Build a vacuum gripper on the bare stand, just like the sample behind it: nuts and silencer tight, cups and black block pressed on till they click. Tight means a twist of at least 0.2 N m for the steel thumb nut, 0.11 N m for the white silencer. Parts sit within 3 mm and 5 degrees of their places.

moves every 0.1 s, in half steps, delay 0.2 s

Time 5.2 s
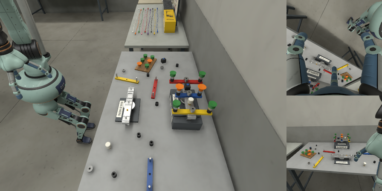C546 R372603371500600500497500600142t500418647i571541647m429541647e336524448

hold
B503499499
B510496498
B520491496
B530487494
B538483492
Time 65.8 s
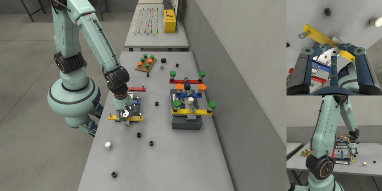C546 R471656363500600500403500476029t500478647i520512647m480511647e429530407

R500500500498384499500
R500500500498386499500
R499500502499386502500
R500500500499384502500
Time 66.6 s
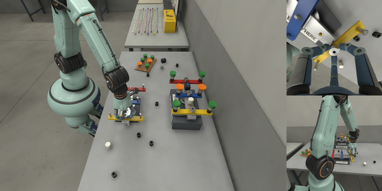C546 R471656364501600500542500409029t500478647i520512647m481511646e429530407

R500500500499386502500
R500500500500386500500
R500500500500386500500
R500500500499386502500
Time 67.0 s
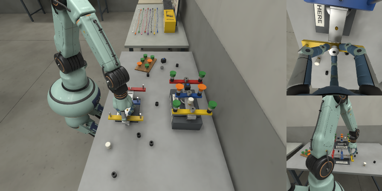C546 R471656364500600500597500475029t500478647i520512647m481511646e429530407

R500500500499384502500
R500500500500384500500
R500500500500384500500
R500500500500386500500
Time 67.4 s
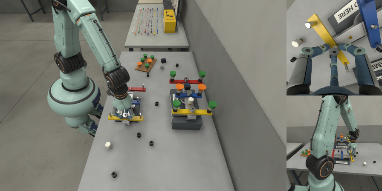C546 R471656364500600500581500558029t500478647i520512647m481511646e429530407

R500500500500386500500
R500500500497386500500
R500500500497384500500
R500500500500392500500t500505500i495497499m503498500
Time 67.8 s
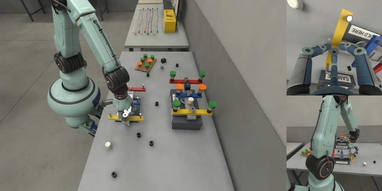C546 R471656363500600500518500598029t500478647i520512647m481511646e430530407

R500500500500432500500
R500500500500474500500t500505500i495497499m503498500
R500500500500492500500t500501500i499499500m501500500
Rt500504498i494496497m505498498
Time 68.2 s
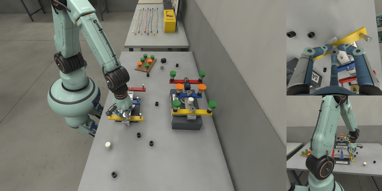C546 R471656363500600500455500589023t500481647i517510647m482510647e429530407

Rt500508496i490493494m510495495
Rt500510495i487491493m512493494
R502500501500508500500t500508497i490493495m509495496
R502500501500548500500t500506497i492494496m507496497
R500500500500592500500
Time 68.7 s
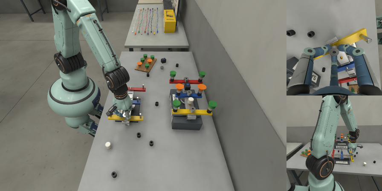C546 R471657363500600500456500590021t500482646i516510646m484509646e429530407

R500500500500612500500t500507497
R500500500500616500500t500508497i490494495m508494496
R500500500501616498500t500509496i488494494m509493495
R500500500501616498500t500510496i488493494
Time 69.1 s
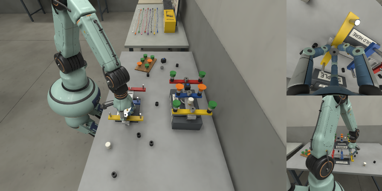C546 R471657364499600500532501595021t500482646i516509646m484510646e430530407

R500500500500616500500
R500500500502616501500
R499500502501616498500
R499500502501614498500
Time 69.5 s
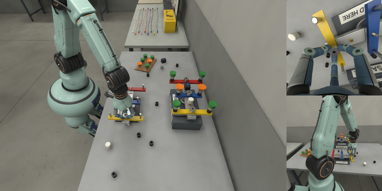C546 R471657363499600500594500535021t500482646i516509646m484510646e430530407

R499500502501614498500
R500500500500614500500
R500500500502614501500
R502500501501614498500
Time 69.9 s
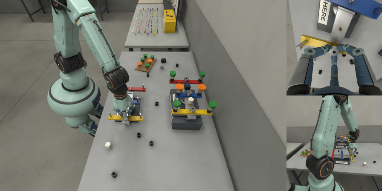C546 R471657364500600500587500450020t500482646i516510646m484510646e429530407

R502500501501616498500m510492495
R500500500500614500500
R500500500500616500500
R502500501501616498500
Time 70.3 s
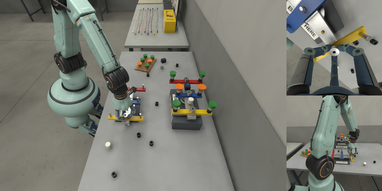C546 R471657363500600500517500401020t500482646i516510646m484510646e430530407

R502500501501616498500
R502500501500616500500
R502500501500614500500
R500500500500616500500
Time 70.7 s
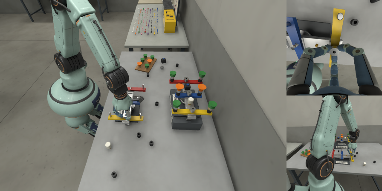C546 R471657364500600500435500424020t500482646i516510646m484510646e430530407

R500500500500616500500
R502500501500614500500
R502500501500616500500m509491495
R500500500500608500500t500507497i491494496m507493496
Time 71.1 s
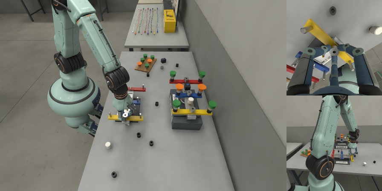C546 R471657364500600500400500501020t500482646i516510646m484510646e430530407

R500500500500570500500t500502499i497498499m502498499
R500500500500528500500t500499500i501501500m499501500
R500500500500508500500t500497500i503502500m497502500
hold
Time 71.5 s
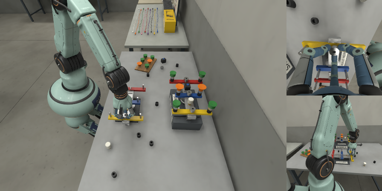C546 R471657364500600500415500552022t500481647i517510647m484510646e430530407

hold
Rt500499500
R500500500500492500500t500499500
R500500500500454500500t500499500
R500500500500414500500
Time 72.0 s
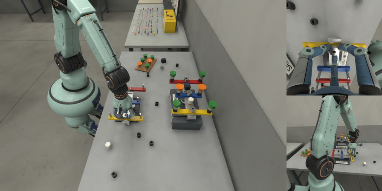C546 R471657364500600500415500553028t500478647i519511647m481512646e430530407

R500500500500396500500m499500501
R500500500500392500500
R500500500500390500500
R500500500500392500500
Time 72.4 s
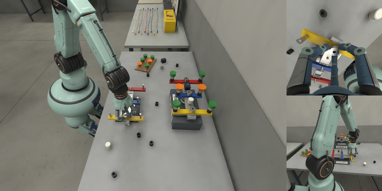C546 R471657364500600500400500492029t500478647i519511647m481512647e430530407

R500500500500394500500
R500500500500392500500
R500500500500392500500
R500500500500392500500
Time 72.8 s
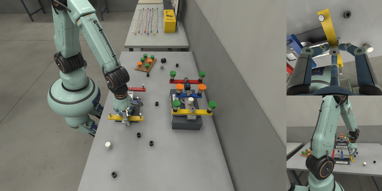C546 R471657364500600500431500428029t500478647i519511647m480512647e430530407

R500500500500392500500
R501500498500394500500
R501500498500392500500
R500500500500392500500
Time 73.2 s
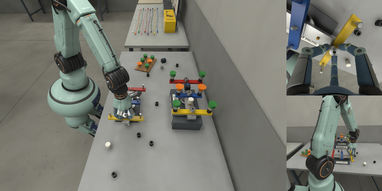C546 R471657364500600500516500401029t500478647i519511647m480512647e430530406

R498500499500392500500
R498500499500392500500
R500500500498392499500
R500500500497392500500
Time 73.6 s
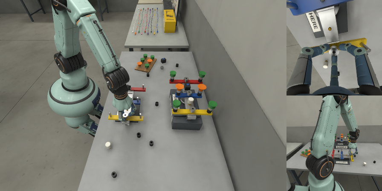C546 R471657363500600501577500437029t500478647i519511647m480512647e430530406

R500500500499392502500
R502500501500392500500
R500500500500392500500
R500500500499392502500
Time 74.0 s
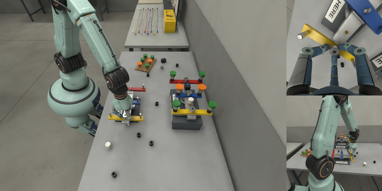C546 R471657363500600500597500524029t500478647i519511647m480512647e430530406

R500500500499394502500
R500500500500400500500t500505500i496497500m505497500
R500500500500436500500
R500500500500472500500t500505500i495497500m505497500
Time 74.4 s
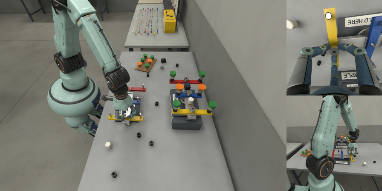C546 R471657363499600500549500587029t500478647i519511647m480512647e430530406

Rt500501499i498499499m502499499
Rt500505498i494496497m506497497
Rt500508496i490494494m511494494
Rt500511495i487492493m514492493
